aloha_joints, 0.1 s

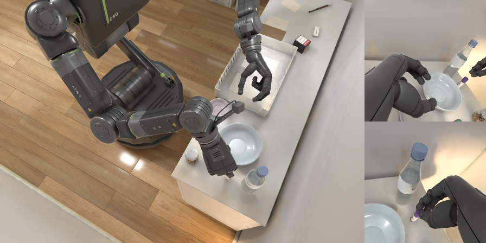R joints 59 14 -29 88 9 -90 61, 675 -158 119, 15 22 -96, 86 -52 1, 0, tips 16 43 124, 24 51 125, 6 49 124, -10 42 57, -22 41 52. L joints 77 50 -81 107 33 -25 112, 589 63 143, 12 -84 -53, -99 -14 0, 35, tips 15 -22 124, 24 -72 125, 6 -72 125, -10 -40 66, -21 -39 60. Torso joints 143. Camera 724 -383 880, -30 29 -91, 77 64 -5
[1.342, 0.869, -1.412, 1.869, 0.567, -0.434, 1.957, 0.37, 0.015, -0.022, 0.124, 0.024, -0.072, 0.125, 0.006, -0.072, 0.125, -0.010, -0.040, 0.066, -0.021, -0.039, 0.060, 1.031, 0.248, -0.505, 1.539, 0.150, -1.578, 1.066, 0.00, 0.016, 0.043, 0.124, 0.024, 0.051, 0.125, 0.006, 0.049, 0.124, -0.010, 0.042, 0.057, -0.022, 0.041, 0.052, 0.143]

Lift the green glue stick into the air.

[1.342, 0.869, -1.412, 1.869, 0.568, -0.434, 1.956, 0.37, 0.015, -0.021, 0.124, 0.024, -0.072, 0.125, 0.006, -0.072, 0.125, -0.010, -0.040, 0.066, -0.021, -0.040, 0.060, 0.895, 0.268, -0.483, 1.756, 0.106, -1.572, 1.218, 0.30, 0.015, 0.024, 0.124, 0.025, 0.069, 0.126, 0.006, 0.072, 0.127, -0.010, 0.040, 0.064, -0.022, 0.040, 0.056, 0.143]
